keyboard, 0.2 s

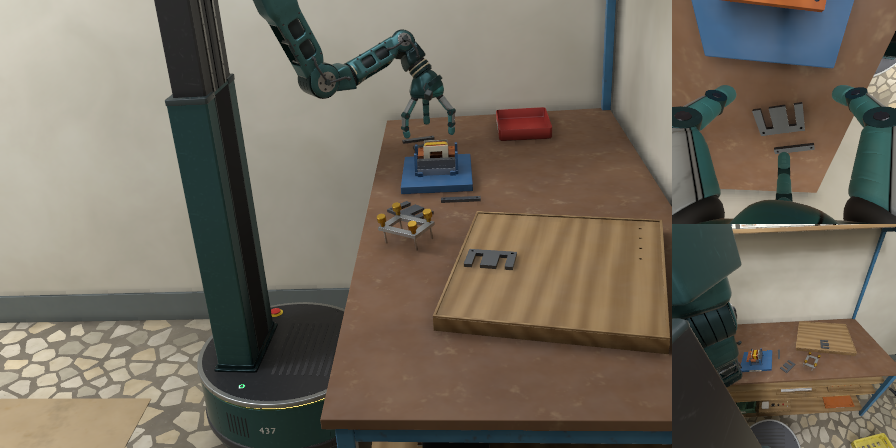R 190 690 2078, 0 100 0, -85 -1 53, 121, tips 0 -69 152, 60 35 152, -59 34 152. Base. Camera 774, -4 42 91, 99 10 0

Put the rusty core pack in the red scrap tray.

> d6 r12 s44 e2
